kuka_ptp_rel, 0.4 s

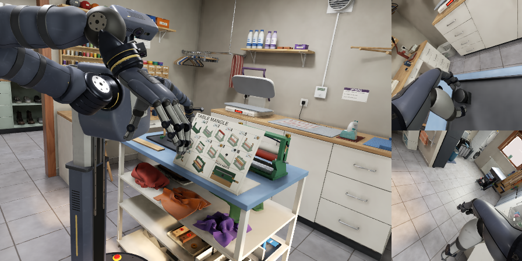R joints 41 119 -26 119 108 -59 17, 392 -444 356, 0 0 -100, 100 0 0, 96, tips 15 -12 123, 21 106 124, 4 106 125, -13 107 122, -28 104 102. L joints 93 104 -137 40 102 -29 36, 83 931 50, -1 2 -100, 2 -100 -2, 46, tips 15 -16 124, 24 -77 125, 6 -77 125, -10 -40 66, -21 -39 60. Torso joints 751. Base. Camera 579 -872 499, -24 94 -24, 96 27 10

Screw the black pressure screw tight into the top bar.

R: PTP_REL {A1 -0.12, A2 -0.05, A3 0.11, A4 -0.03, A5 -0.05, A6 -0.02, A7 0.06}
L: PTP_REL {A1 2.27, A2 -0.64, A3 -3.61, A4 -0.91, A5 1.68, A6 0.70, A7 -0.56}
L: GRIP(44.0)
L: SET_thumb({thumb_x 0.0, thumb_y -2.6, thumb_z 0.0})
L: SET_index({index_x 0.0, index_y 2.0, index_z 0.0})
L: SET_middle({middle_x 0.0, middle_y 2.0, middle_z 0.0})
